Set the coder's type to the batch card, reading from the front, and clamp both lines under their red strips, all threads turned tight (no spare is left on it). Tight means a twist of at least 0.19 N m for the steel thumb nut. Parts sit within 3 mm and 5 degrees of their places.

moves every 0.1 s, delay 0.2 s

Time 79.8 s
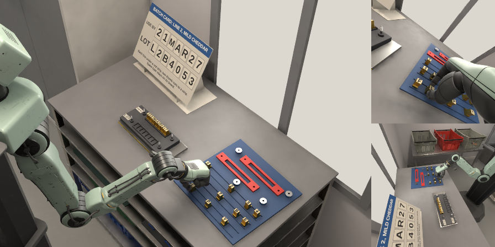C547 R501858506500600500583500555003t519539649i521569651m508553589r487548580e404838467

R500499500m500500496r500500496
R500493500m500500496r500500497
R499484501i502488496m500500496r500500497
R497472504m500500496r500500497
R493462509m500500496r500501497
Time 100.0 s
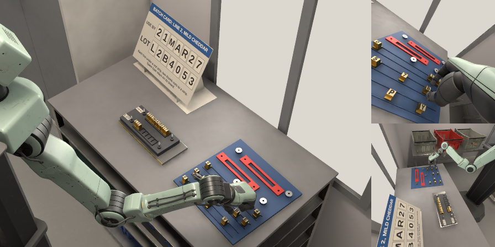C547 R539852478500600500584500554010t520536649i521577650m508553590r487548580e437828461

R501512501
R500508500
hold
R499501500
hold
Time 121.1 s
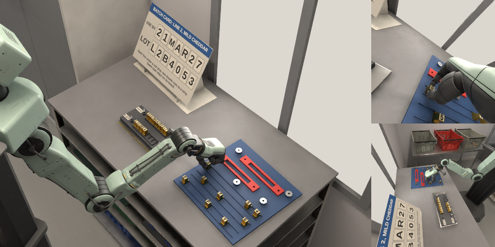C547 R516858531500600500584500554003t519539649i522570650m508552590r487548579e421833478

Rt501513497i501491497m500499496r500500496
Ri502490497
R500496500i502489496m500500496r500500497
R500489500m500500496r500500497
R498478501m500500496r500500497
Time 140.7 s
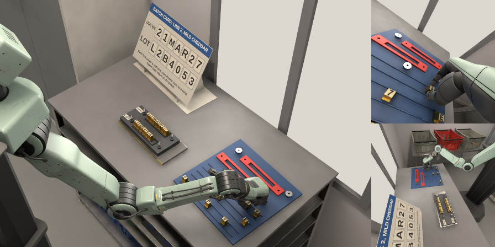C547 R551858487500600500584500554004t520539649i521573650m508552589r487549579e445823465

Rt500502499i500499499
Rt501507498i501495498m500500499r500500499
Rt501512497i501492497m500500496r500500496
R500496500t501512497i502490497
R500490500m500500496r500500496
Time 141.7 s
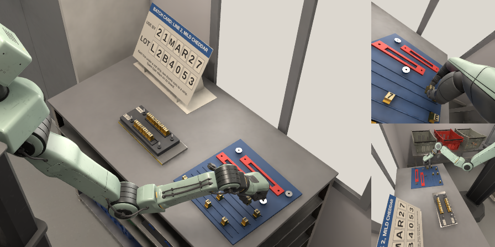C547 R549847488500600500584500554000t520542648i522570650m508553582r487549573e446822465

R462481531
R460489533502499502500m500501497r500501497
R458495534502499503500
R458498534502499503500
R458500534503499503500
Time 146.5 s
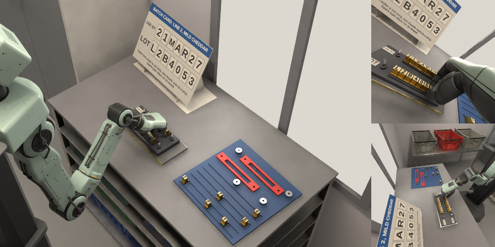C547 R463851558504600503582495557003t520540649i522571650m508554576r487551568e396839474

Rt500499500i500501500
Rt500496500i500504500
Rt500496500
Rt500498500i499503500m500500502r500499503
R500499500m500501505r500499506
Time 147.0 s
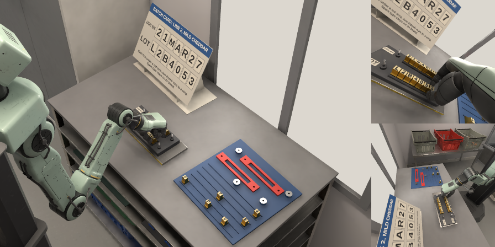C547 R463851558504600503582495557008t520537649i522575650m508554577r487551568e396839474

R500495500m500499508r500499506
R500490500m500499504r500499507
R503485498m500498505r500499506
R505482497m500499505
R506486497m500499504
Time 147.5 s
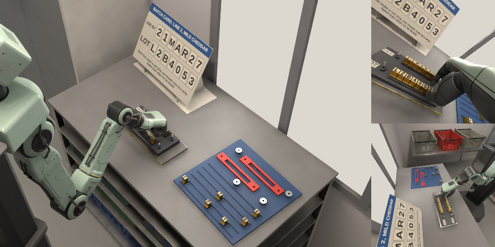C547 R464847557504600503582495557009t520536649i521576650m508552584r487549578e398838476

R506494497m500500503r500500501
R504498498m500501502
R501499499
hold
hold
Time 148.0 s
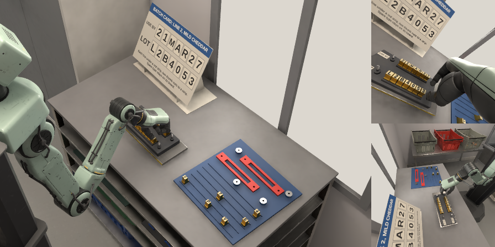C547 R466843556504600503582495557009t520537649i521576650m508552590r487548580e400838478

Rt500499500i500501500
Rt500494501i499508501
Rt499480503i498523503
Rt500467502i498538500
Rt501464499i500537497
Rt501470496i501524495
hold
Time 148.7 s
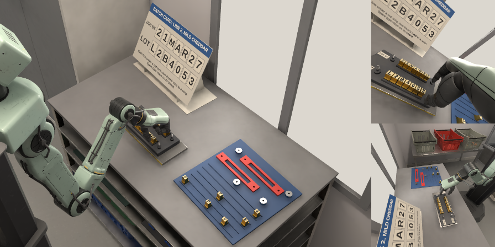C547 R466843556504600503582495557051t519510652i519608652m508553590r487548580e400838478

hold
hold
hold
hold
hold
hold
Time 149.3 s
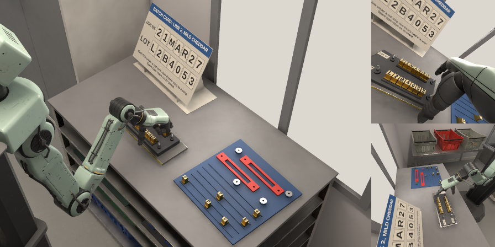C547 R466843556504600503582495557083t520487647i520625648m508553590r487548580e400838478

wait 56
R500494500t500502501i500491502
R501489500t500506501i500487502
R507488497t500509501i500486501
R516489493499500501500t500511501i500489500
R529491488498500502500t500509501i500495500
R541494483498499503500t500506499i500495500
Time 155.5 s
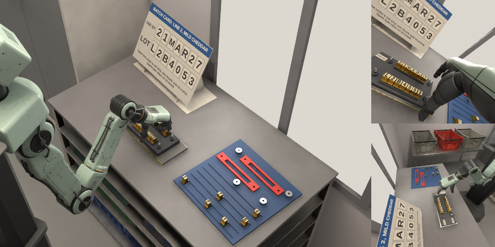C547 R469838554504600502582496557065t520496650i520608650m508553590r487548580e403837481

R547496480498499503500t499505498i499496500
R549497479498500502500t499507499
R549498479498500502500t500501500i500497500
R549499479498500502500t501504500i501493500m500500498r500500498
R549499479498500502500t500503500i500501500m500500499r500499500
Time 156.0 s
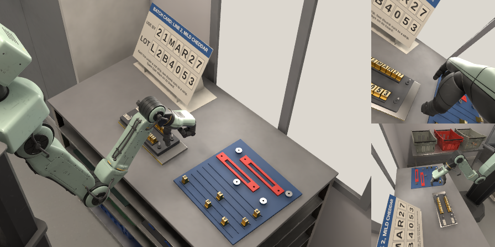C547 R494836543498600498581503558052t519506649i519602650m508553590r487548580e419832485

R549500479498500502500i500499500r500499500
R549500479498500502500i500504500m500500501r500500501
R549500479498499502500t500501500i500502500
R549500479498499502500
R549501479498500501500
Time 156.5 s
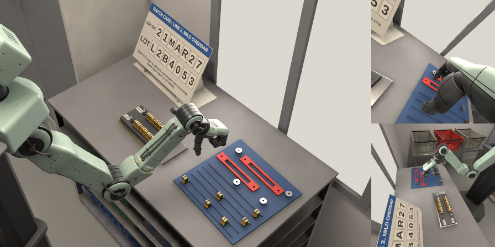C547 R524837530491599494580511559049t519509649i520602650m508553590r487548580e439824485

R549503480498500501500
R547506480498500501500
R545510481499500501500
R541514483499500501500
R530518488499500500500
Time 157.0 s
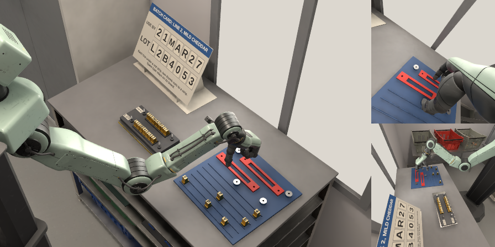C547 R550840518486599491579517559049t519509649i520603650m508553590r487548580e457811482

R519519493499500499500
R510516497
R504511500
R500507501500500499500
hold
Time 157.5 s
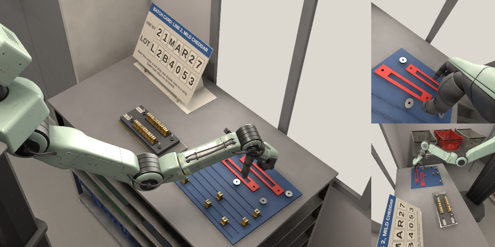C547 R558848515486598490579518559049t519509649i520603650m508553590r487548580e463805480

hold
hold
hold
R499506500
R499512500
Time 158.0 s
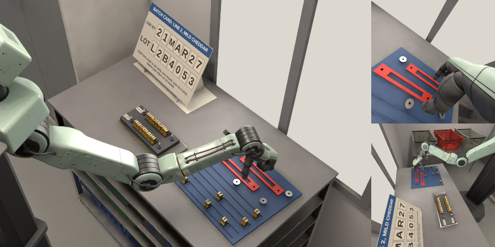C547 R558849515486599490579517559049t519509649i520603650m508553590r487548580e463806480

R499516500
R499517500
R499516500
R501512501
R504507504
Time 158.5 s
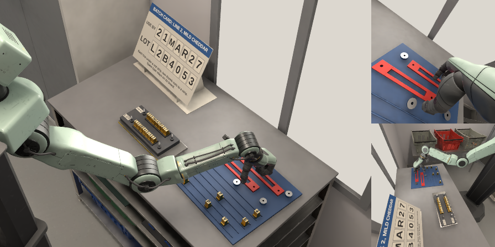C547 R557857515486598489579517559049t519509649i520603650m508553590r487548580e461807480

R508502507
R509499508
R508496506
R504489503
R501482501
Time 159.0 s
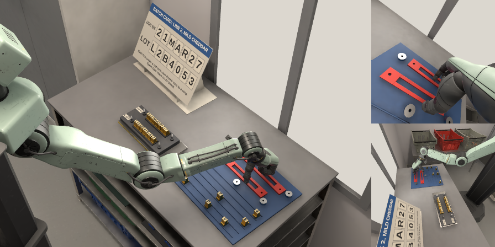C547 R561857518486598489579518559049t519509649i520602650m508553590r487548580e465803482

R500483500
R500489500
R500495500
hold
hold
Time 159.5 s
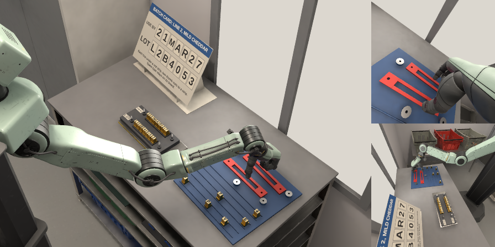C547 R561851518486599490579517559049t519509649i520602650m508553590r487548580e466802482

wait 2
R495500501501500499500t500503497i500496495
R489500503502500497500t500507490i500493489
R480501506504499494500t502511483i502491485
R474501508506499493500t502509484i502492486
R474505507506500494500i502496492
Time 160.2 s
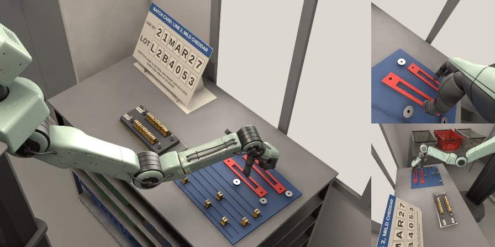C547 R557851520492599493579511560036t520518638i520594639m508553590r487548580e459809481

R479509506505500495500t501505496i501496496
R487510504503500497500t500501500i500500501
R495509502501500499500t500503499i500498499m500500498r500500498
R499505501t500499500i500498500m499500500r500501500
Ri500497499r500500501
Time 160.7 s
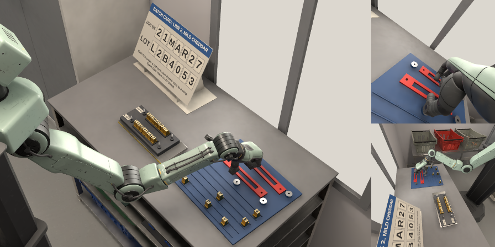C547 R548855523500600500580500561026t522525629i522588631m508553589r487548579e447820479

Rt500501499i500496499m500499500r500501500
Rt500501500i500499500m501500500r500499500
Rt500502500i500499500
Ri500502501r500500501
hold
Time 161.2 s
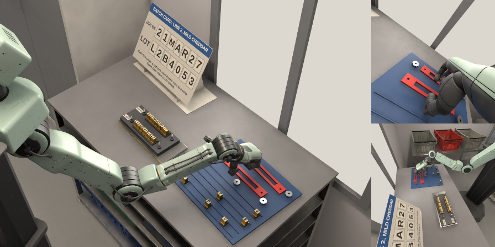C547 R548855523500600500579500561023t522526629i523585630m508552589r487548580e447820479

hold
R500504500
R500509500
R500514500
R500516500
R499517500
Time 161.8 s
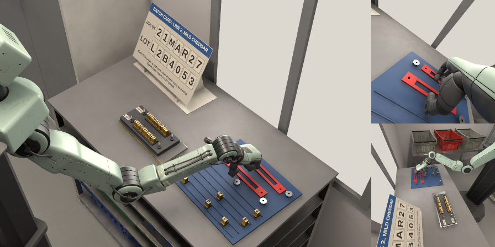C547 R548859523500600500579500561023t522527629i523586631m508552589r487549580e446820479

R499516500
R499512500
R500508500
hold
hold
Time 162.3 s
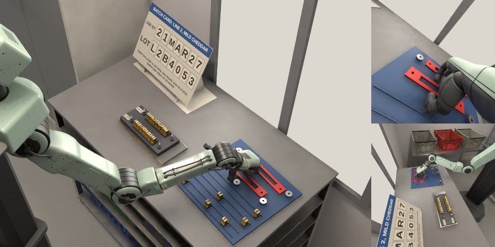C547 R548866523500600500579500561023t522527629i523586630m508552589r487549580e445821478

Rt500502500i500499500
Rt500505500i500495500
hold
Ri500495500
Rt500501500i501496501
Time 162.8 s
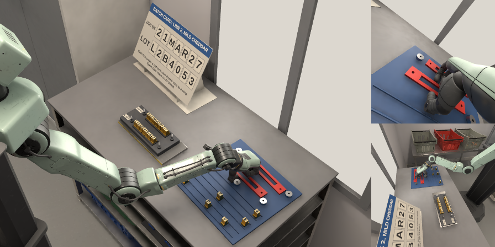C547 R548866523500600500579500561018t522530629i523582630m508552589r487549580e445822478

Rt500498500i500500501
Rt500500499i500498499m500500499r500500498
Rt500503498i500496498m500500496r500500496
hold
R500497500t500504499i501495499m500500496r500500496
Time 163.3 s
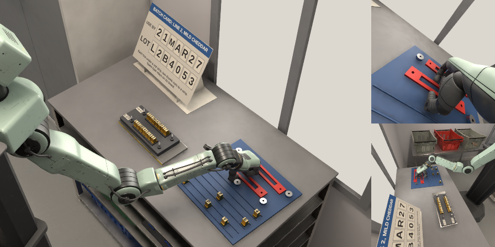C547 R548867523500600500579500561017t522531628i523580630m508552588r487549578e445822478

R500493500m500500496r500500497
R500486500t500504499i501495499m500500496r500500497
R500480500i501494499m500500496r500501497
R500469500t500504499m500500496r500501497
R499459501
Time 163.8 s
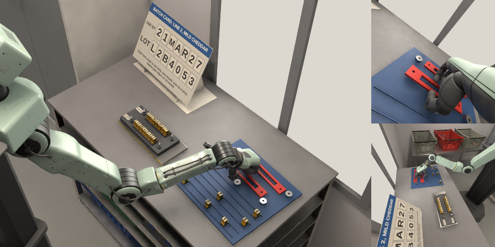C547 R548861523500600500579500561015t522532629i523580630m508553581r487549573e445821479

R493454504m500501497r500501497
R484455508499499500500
R472462514498499500500
R463472519498500501500t500505498m500501499r500501498
R457482522497500501500
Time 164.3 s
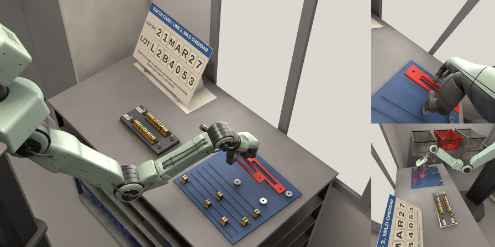C547 R539837527501600499579500561016t522532629i524579631m508554577r487551569e446820481

R454489524497499501500
R452495524
R452498524498499501500
R453499524497499501500
R453500525497499501500
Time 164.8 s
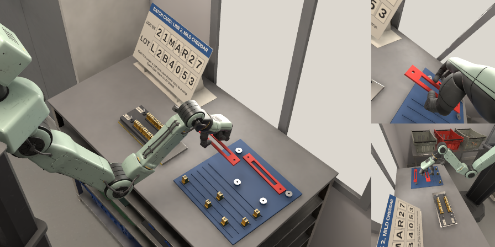C547 R516833539501600495579502562016t522532629i524579631m508554576r487552567e434826487

R452501525497500501500
R452501524497500501500
R452500524498499501500
R452500524498499501500
R453502524497499501500
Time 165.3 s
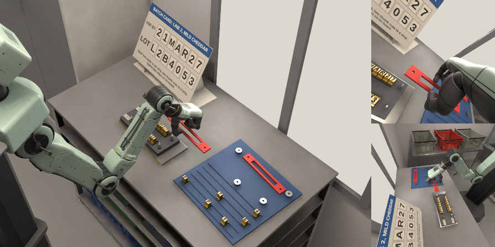C547 R490833552501600491578505562016t522532629i524579631m508554576r487552567e421830492

R453503524
R453506523498499501500
R455509523498499501500
R459514521498500501500
R464520518498500501500
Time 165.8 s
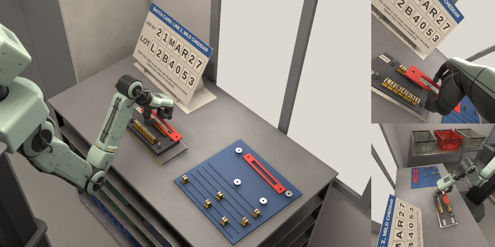C547 R464835565501599486578508563016t522532629i524579631m508554576r487552567e409832496

R474522513
R485522508
R493517503500499500500
R497511501
R500505500
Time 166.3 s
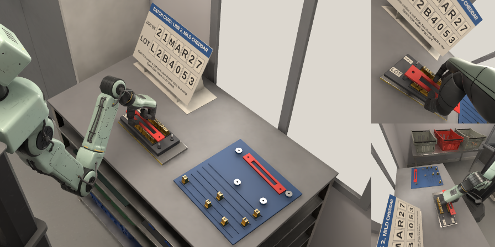C547 R452847572500599484577510563016t522532629i524579631m508554576r487552567e402834493

hold
hold
hold
hold
R500502500500501500500
R500503500
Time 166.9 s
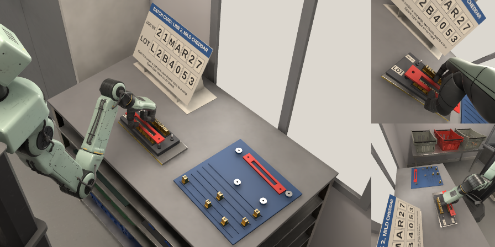C547 R452848572500599484577510563016t522532629i524579631m508554576r487552567e402834492

R500504499
R500503499
hold
hold
hold
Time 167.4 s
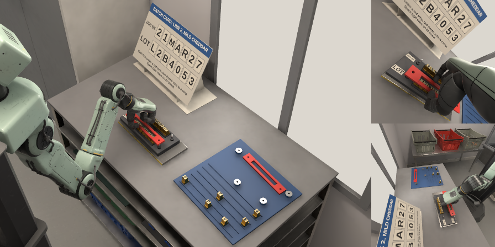C547 R452849571500599484578510562016t522532629i524579631m508554576r487552567e401835491

R500500500
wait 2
R500501501
hold
R500502500
R500504500
R500505500t501505498i500495498
R500505500
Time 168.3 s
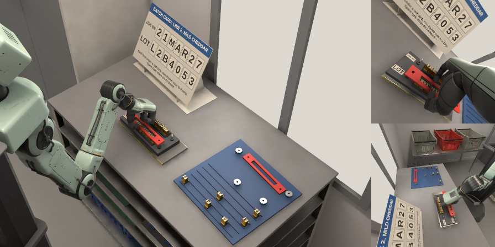C547 R452851572500599484578510562016t522532629i523579631m508554576r487552567e401835491

R500506500
R500507500501500500500
R499507499502500498500
R499506499503501496500
R499505499503501496500
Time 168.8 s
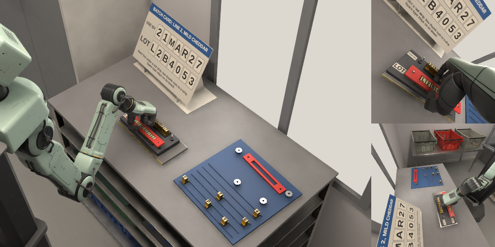C547 R452854572501599485578508563016t523532629i523579631m508554576r487552567e400836488

R499504499503500497500
hold
hold
hold
hold
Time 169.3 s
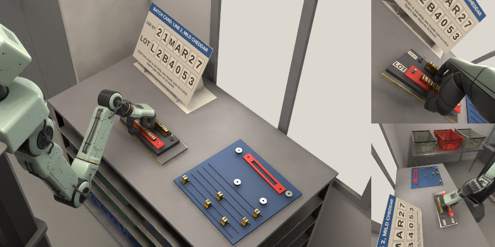C547 R452856572505599489578502562016t523532629i523579631m508554576r487552567e398837485

hold
R500500500t500502499i500497499
Rt500499500i500499500
Ri500501500
Rt500499500
Rt500499500i500502500
Rt500498500i500503500m500500501r500499501
Rt500497500i499504500m500499506r500498506
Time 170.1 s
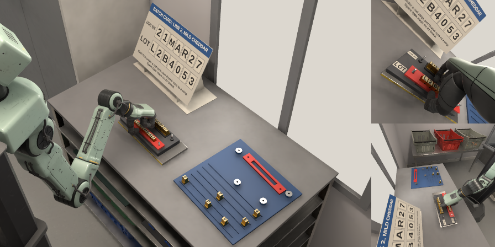C547 R452856572505599489578503562018t523531629i523581631m508554576r487552567e398837485

Rm500498509
Rm500498509r500499507
Rr500499505
Ri500500499r500499504
hold
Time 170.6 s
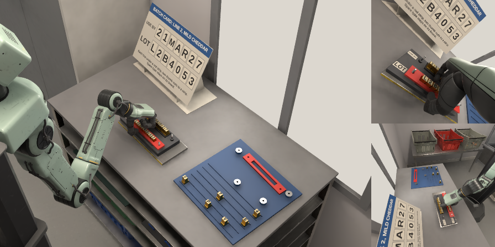C547 R452856572505599489578502562021t522528629i522584631m508552587r487549576e398837485

hold
hold
R500494500t500499499i500502500m500501501r500500501
R501486500m500501502
R506477498t500499500r500500502
R513470495
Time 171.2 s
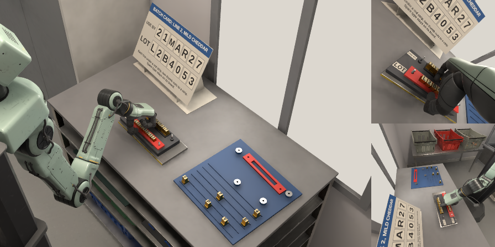C547 R452853572506599489578502562023t522527628i523586630m508553588r487548578e398836486

R526471489500500501500
R538476485501501501500m500500501
R545484482
R547490481501501500500
R548495481501501500500
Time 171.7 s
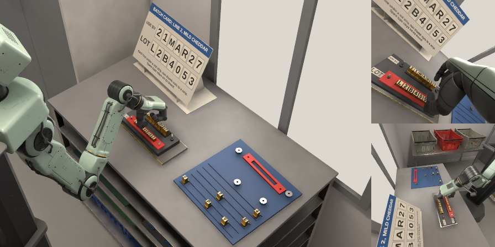C547 R468840565504599491579502562024t522526629i523586630m508553590r487548580e407834491

R548498481501501500500
R548499480501501500500
R548499480501501500500
R548500480502501500500
R548500481
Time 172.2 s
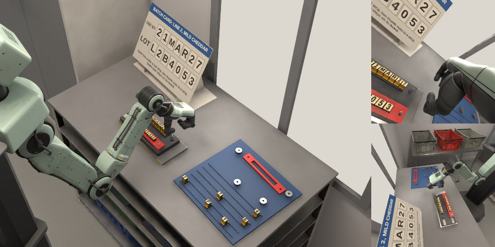C547 R497838553503600493579502561024t522526629i523586630m508553590r487548580e420831490

R548499481501501500500
R548499481501501500500
R548500480502501500500
R548500480
R548500481501501499500
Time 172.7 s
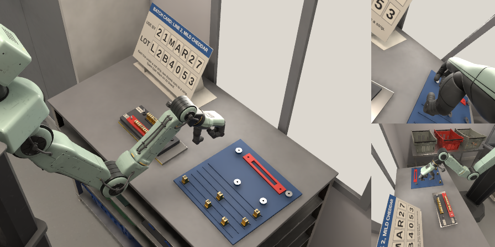C547 R521838543501600495580502560024t522526629i523586630m508553590r487548580e435825489

R548500481502501499500
R548502481502501500500
R548504481
R548507482501501499500
R546511482502502499500
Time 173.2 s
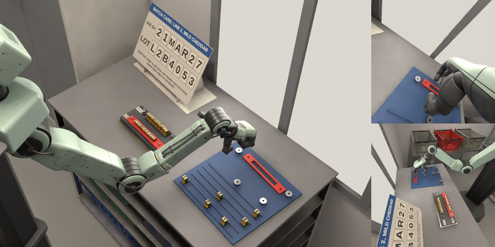C547 R548839532500600497581502559024t522526629i523586630m508553590r487548580e452815485

R540518484
R534523487501501499500
R523525491
R513524496
R505519499
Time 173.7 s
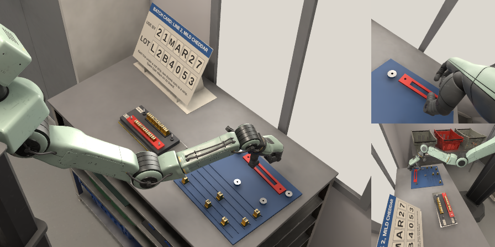C547 R568849524499600499582501557024t522526629i523586630m508553590r487548580e464804482

R501512501
hold
R499502501
hold
hold
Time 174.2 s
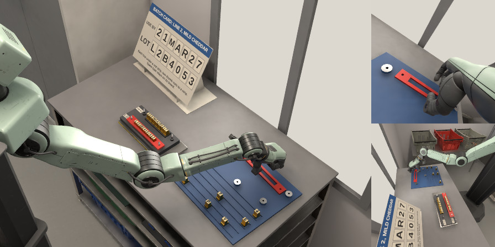C547 R570855523500600500582500557024t522526629i523586630m508553590r487548580e464804482

hold
R500504500
R500509500
R499513500
R499516500
R499517500
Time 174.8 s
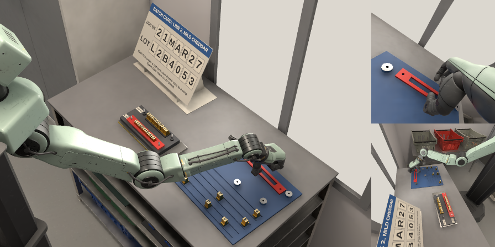C547 R569859523500600499582500557024t522526629i523586630m508553590r487548580e464804482

R500515501501500500500
R500512501
R500508500
hold
R499501500
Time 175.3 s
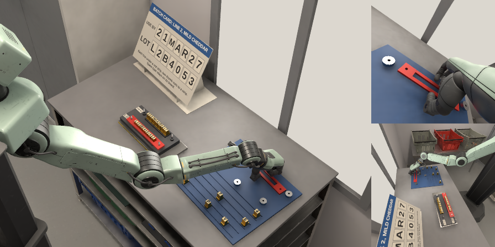C547 R569866523500600500582500557024t522526629i523586630m508553590r487548580e464804482

hold
hold
R500501500t500504500i500497501
Rt500505500i500496501
Ri500495501
